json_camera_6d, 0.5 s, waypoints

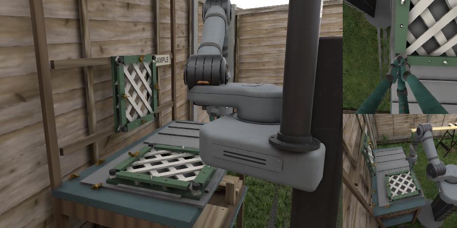R 192 129 1185, 2 97 23, -92 11 -37, 9. Base. Camera 476, -1 -97 -22
{"arm": {"position": [0.192, 0.129, 1.185], "rotation": [0.390, 0.202, -0.899, -0.921, 0.110, -0.374], "gripper": 0.009}, "base": [0.000, 0.000, 0.000]}

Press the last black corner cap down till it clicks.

{"arm": {"position": [0.191, 0.140, 1.186], "rotation": [0.382, 0.198, -0.903, -0.924, 0.101, -0.369], "gripper": 0.009}, "base": [0.000, 0.000, 0.000]}
